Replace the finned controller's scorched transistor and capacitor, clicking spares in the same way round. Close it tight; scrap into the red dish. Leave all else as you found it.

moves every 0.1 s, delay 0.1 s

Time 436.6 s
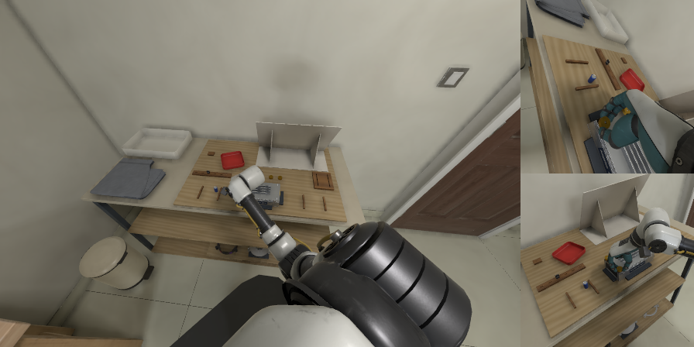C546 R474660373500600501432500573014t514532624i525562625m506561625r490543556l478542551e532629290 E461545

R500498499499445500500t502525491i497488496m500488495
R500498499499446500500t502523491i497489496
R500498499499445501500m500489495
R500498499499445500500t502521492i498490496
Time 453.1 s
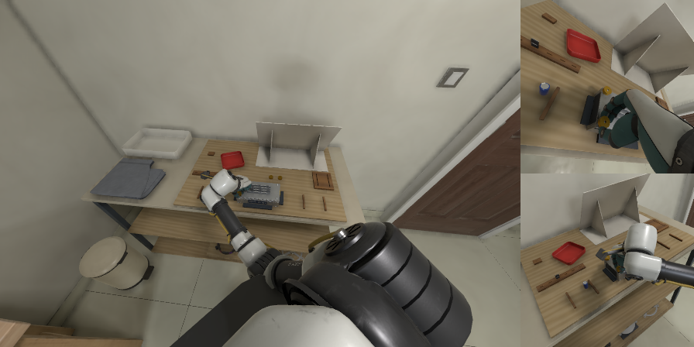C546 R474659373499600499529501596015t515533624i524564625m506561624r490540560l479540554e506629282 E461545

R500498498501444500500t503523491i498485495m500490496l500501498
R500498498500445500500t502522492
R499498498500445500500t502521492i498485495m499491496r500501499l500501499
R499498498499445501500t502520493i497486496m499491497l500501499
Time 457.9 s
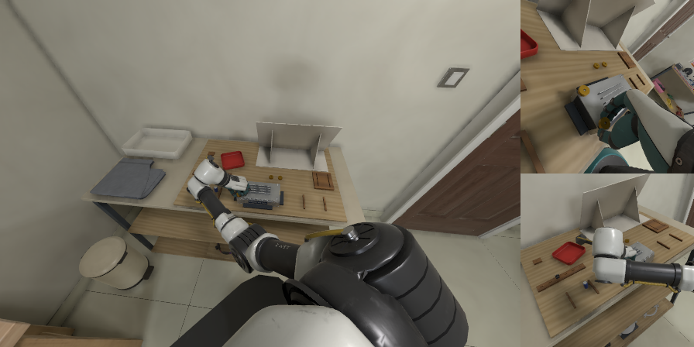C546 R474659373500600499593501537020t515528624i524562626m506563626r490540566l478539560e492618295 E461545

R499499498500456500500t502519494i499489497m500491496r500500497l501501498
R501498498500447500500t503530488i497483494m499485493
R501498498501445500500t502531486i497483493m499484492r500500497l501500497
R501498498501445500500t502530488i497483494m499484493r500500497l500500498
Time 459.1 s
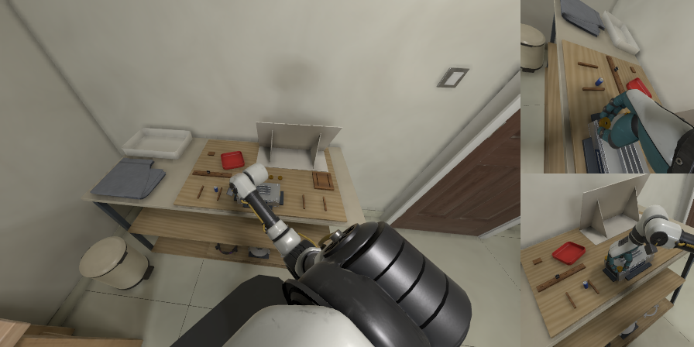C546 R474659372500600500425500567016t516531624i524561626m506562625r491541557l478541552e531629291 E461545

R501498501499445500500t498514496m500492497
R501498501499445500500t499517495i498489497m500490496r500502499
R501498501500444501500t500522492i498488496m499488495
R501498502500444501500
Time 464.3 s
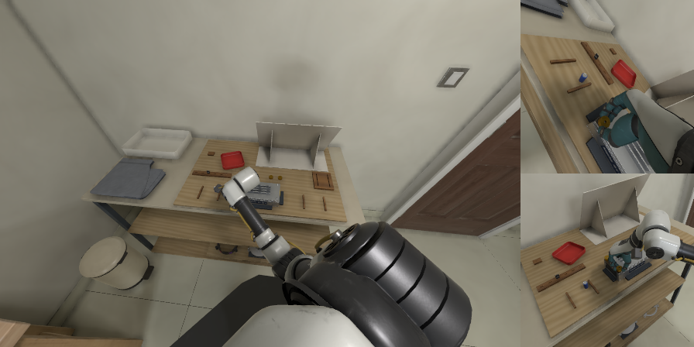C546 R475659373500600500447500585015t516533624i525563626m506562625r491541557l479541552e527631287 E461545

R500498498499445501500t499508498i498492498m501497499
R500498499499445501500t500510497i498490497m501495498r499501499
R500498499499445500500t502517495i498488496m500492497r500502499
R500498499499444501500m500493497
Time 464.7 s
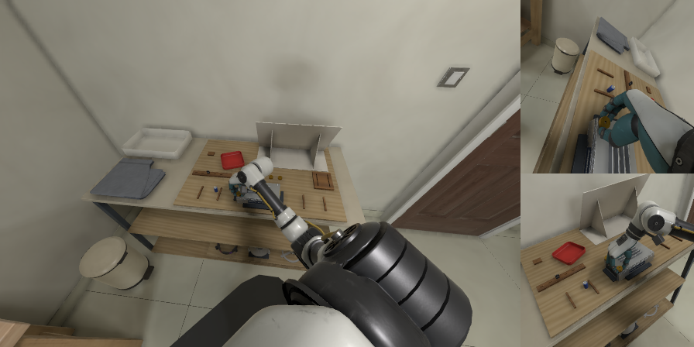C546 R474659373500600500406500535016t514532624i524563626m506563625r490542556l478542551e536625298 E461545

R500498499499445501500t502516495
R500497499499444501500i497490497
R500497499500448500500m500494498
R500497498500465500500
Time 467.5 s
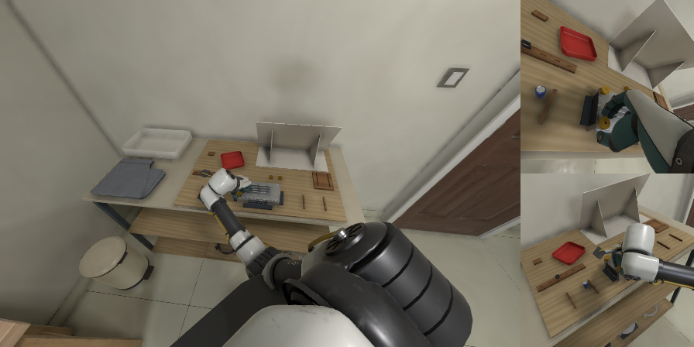C546 R474659373499600499561501579031t515524624i524570626m506570625r490540565l479539559e500626285 E461545

R499497499500557499500
R499497499500546499500
R500497499500525499500
R500498498499508499500
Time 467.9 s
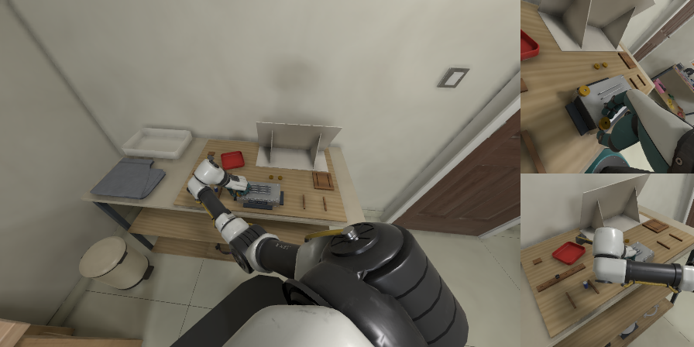C546 R474659373499600500595501532031t515524624i524570626m506570625r490540565l479539559e492618295 E461545

R500498498
hold
Rt500505501i500494500m500495501
R500498499501498500500t500509501m500491501
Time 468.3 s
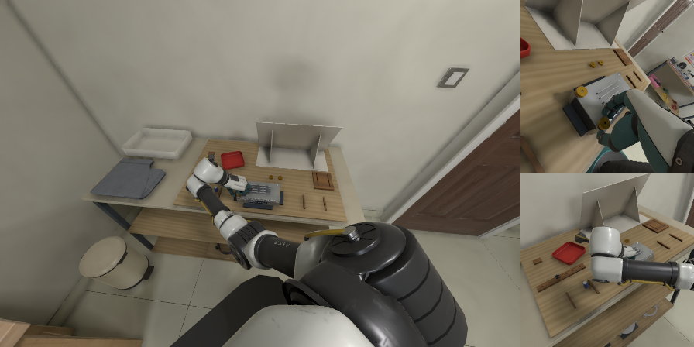C546 R474659373500600499596500530029t515525624i524569626m506569625r490540565l479539559e491616297 E461545

R500498499501497500500t500504500i500494500m500495500
R500499498500496500500t500502500i500495500m500495500
R500499498500495500500t501509497i499496499m500496498
R500498498500493500500t502521493i498492497m500491496r500500497l500501498
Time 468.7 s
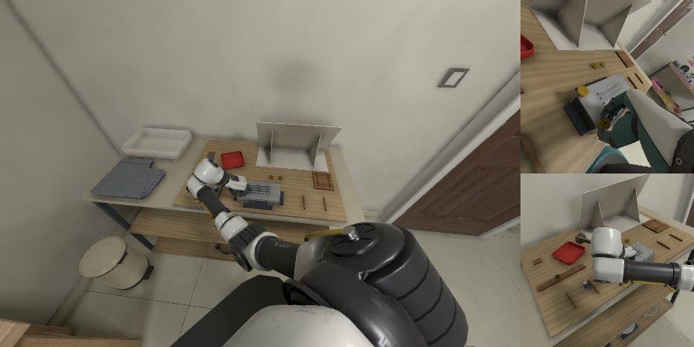C546 R474659373500600500594500533020t515528625i524563626m506563626r490540565l479539559e492617296 E461545

R500498498500488500500t503531487i498487494m499487493l501500497
R500498498500472500500t502529489r500500497l501500497
R501498499501456500500t502530487i498485494m500487493r500500497l501500498
R501497499501447500500t502531486i497484494m500486493r500500497l500500498
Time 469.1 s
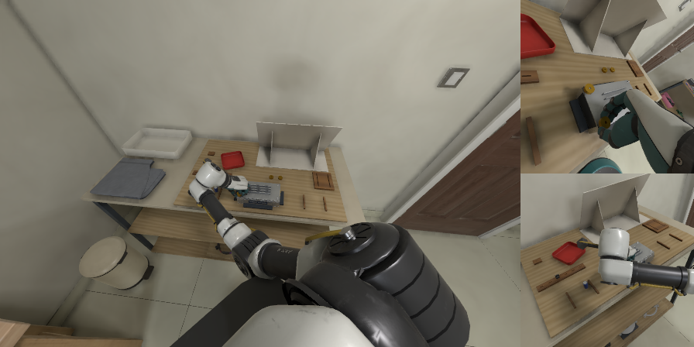C546 R474659372500600499582501558016t516531624i524563625m505561625r490540562l479539556e494620291 E461545

R501497499501445500500m500487494r500500497l500500498
R500497499501445500500t503529488i498485495m500488495r500500497l500500498
R500497499501445500500t503527488m500489495l500501498
R500497499500445500500t502526489i498485495r499501498l500501498
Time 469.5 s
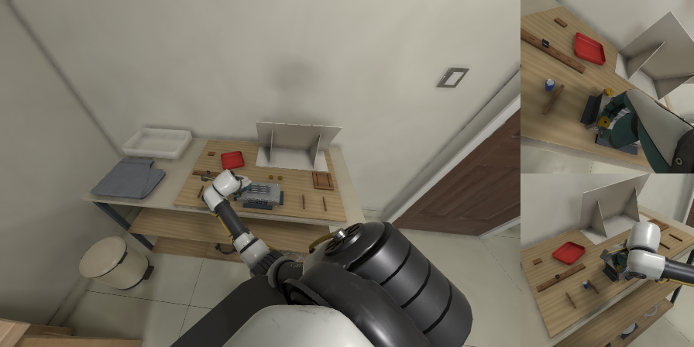C546 R475659372500600500520500598015t515532624i524563625m506561625r491540559l479539553e506629281 E461545

R500497499500445501500t502521492i498487496m499491496
R500497499500445501500t501520493r500501499l500501499
R500497499500445501500i498487496r500501499l500501499
R500497499500445500500t501519493m500492496
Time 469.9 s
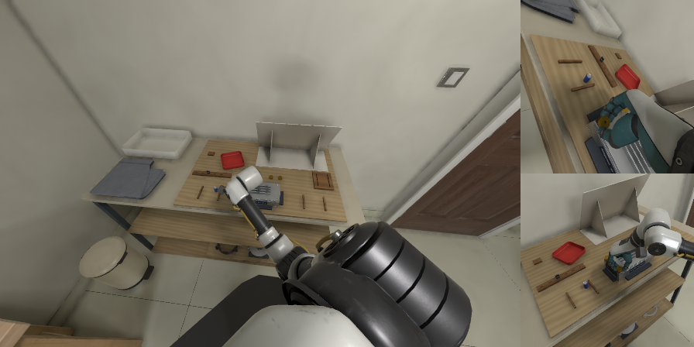C546 R475659373500600500447500585015t515532624i524563625m506561625r490541557l478541552e523631284 E461545

R500497499500444500500t502518494i498489496m500492497r500501499l500501499
R500497499499444500500
R500497499499445501500t502520493i498488496m500491496r500501499
R500497499499445501500
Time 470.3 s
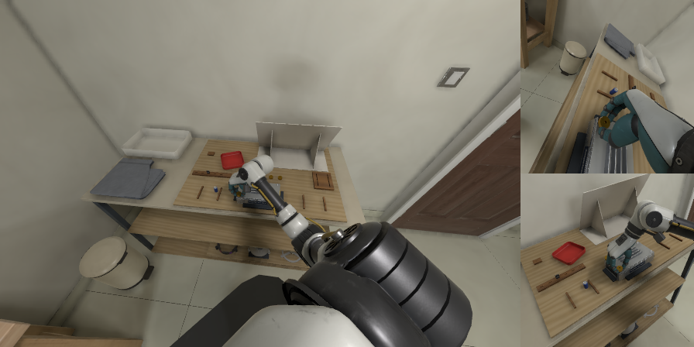C546 R474659373501600501403501525016t515532624i524563625m506561625r490542556l478542551e536625298 E461545

R500497499499445500500t502522492i498487496
R500497499499444500500t503523491m500490495
R500497499499448500500i498486495
R500497498500466500500
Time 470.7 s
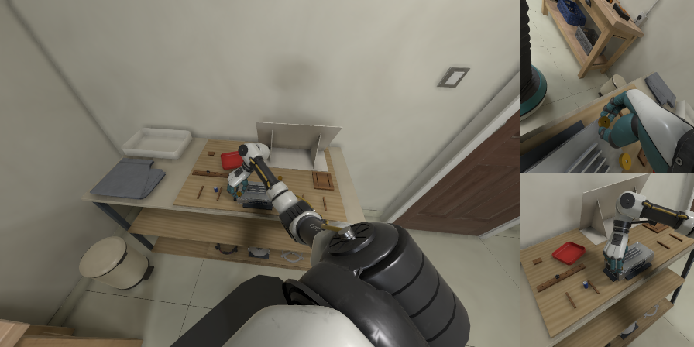C546 R474659373500600500412500452015t515532624i524563625m506561625r490543556l478542551e527616313 E461545

R501497498500486500500t501515495i498490497m500494498
hold
R501497498t501517494m500494497
Rt502519494i498488496m500492496
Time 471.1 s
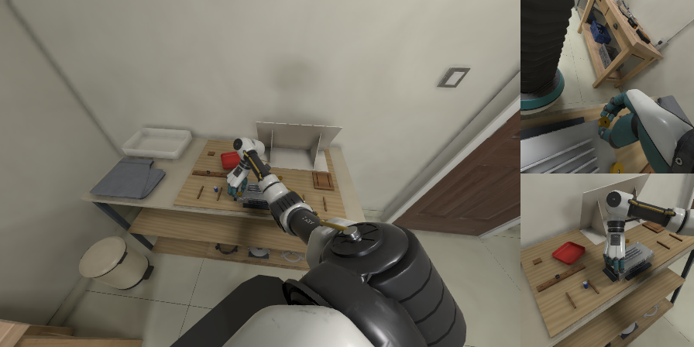C546 R475659372499600499425499434016t514532624i524563625m506562625r490543556l478542551e519611318 E461545

Rt503521493i498487496m500490496
R500497499500501500500t501511497i499493498m500495498
R500497499500503500500t500500499i500501500m500500501
R501497499501516500500t500498500i500502500m500502500
R501498498501535499500t500496500i500504500m500504500
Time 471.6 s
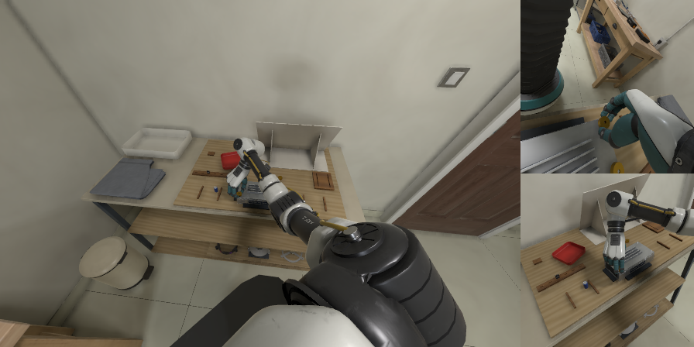C546 R474659373500600499423499436017t514531624i524564625m506562625r490543556l478542551e519611318 E461545

R501499498500550499500t500494500i500506500m500507499r500499502l500499501
R500499498500556500500t501494500m500506499r500498506l501497503
R500498498500557501500i500502500m500504500r500499505l500499504
R498498497501558501500m500501501r500499503l500499503
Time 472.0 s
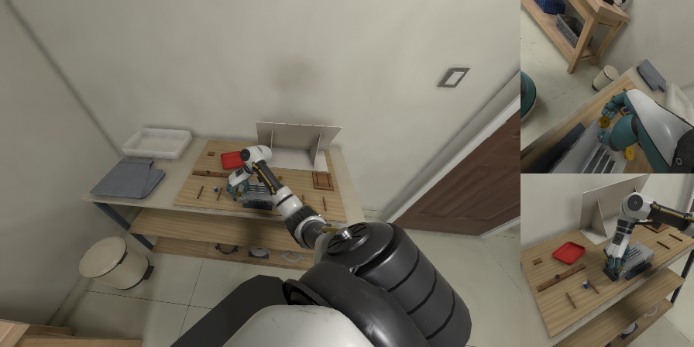C546 R475659373501600500401501488030t514525624i524570626m507569625r490541558l478540552e532619308 E461545

R498498498501557501500r500500502l501500505
R498498498501557500500m500499500r500500502
R499498499500557500500r500500502l501500504
R498499499500557500500r500500502l500500502
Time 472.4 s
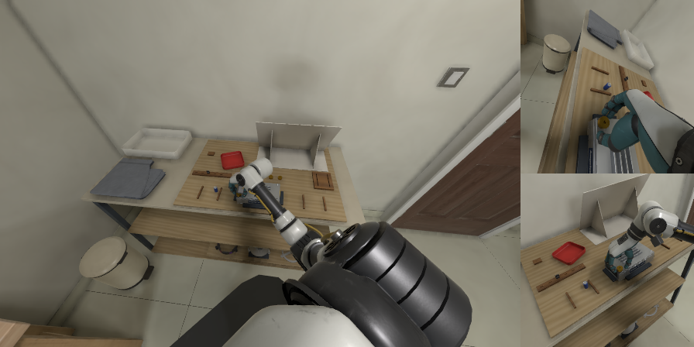C546 R474658373500600499421500562032t515523624i524570626m507570626r490541562l479539558e533628293 E461545

R499499499501558499500r500500502
R499499498501557499500r500500502
R498499498501557499500
R498499499500557499500
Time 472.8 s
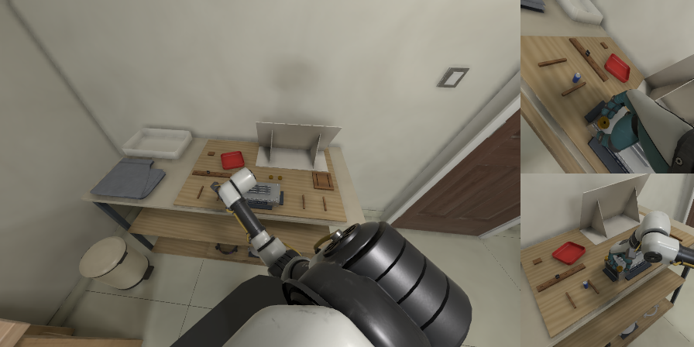C546 R475658373499600499487501599032t515523624i524570626m507570625r490541565l479539560e516631281 E461545

R498498500500557499500r500500501
R499498500500558499500
R499498500500558498500
R499498499500557499500
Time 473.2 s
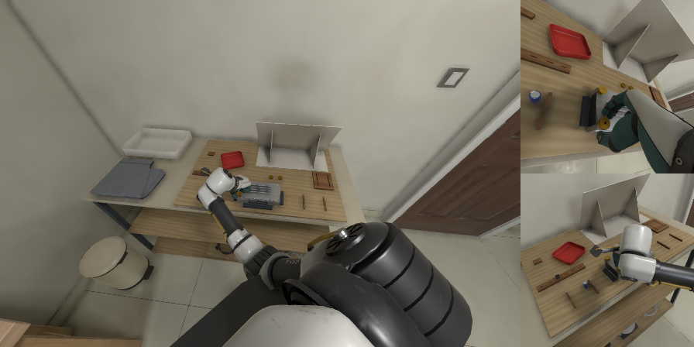C546 R475659373498600500561501579032t515523624i524570626m507570625r490541566l479539560e500626285 E461545

R499497499500546499500
R500497499500525499500
hold
hold
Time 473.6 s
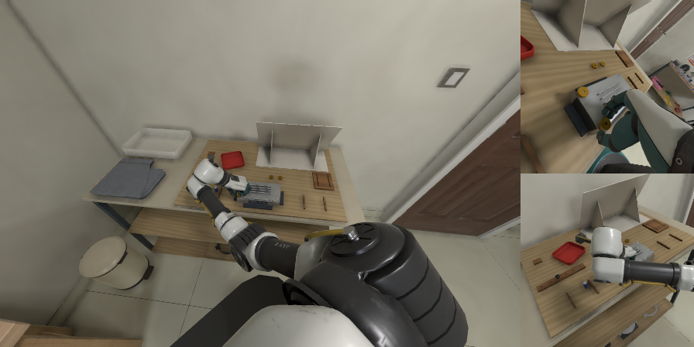C546 R475659373500600500595500531032t515523624i524570626m507570625r490541566l479539560e492617296 E461545

hold
R499498498499498500500t500504501i500495500m500495500
R499499498499497500500t500509501
R499499498500496500500t500504500i500494500m500495500
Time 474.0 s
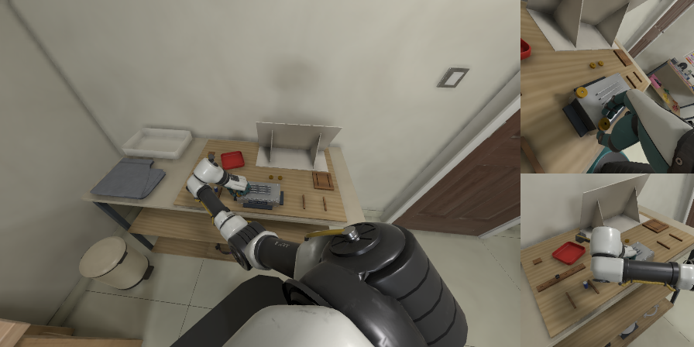C546 R474658373500600500595500530030t515524624i524569626m507569625r490541566l479539560e491616296 E461545

R500499498500496500500t500505500i500494500m500495500
R500498499500493500500t500507498i499497499m500497499
R500498499500488500500t502520493i499492497m499491496r500500497l500500498
R500499498500472500500t503531487i498487495m499486493
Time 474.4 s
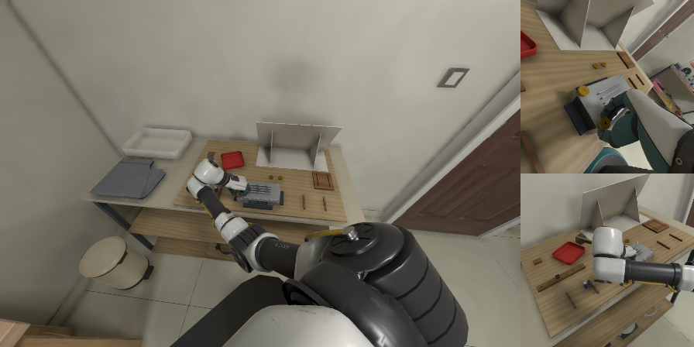C546 R474659373500600499592501539018t515530624i523563625m507564625r490541566l479539559e493618294 E461545

R500498498501456500500t503531486i498486495m499485493r500500497l501500497
R501498498501447500500t502531486i498484494m499484493r500500497
R501498498501445500500t502531486l501501498
R502498499500445500500r500500497l500500498
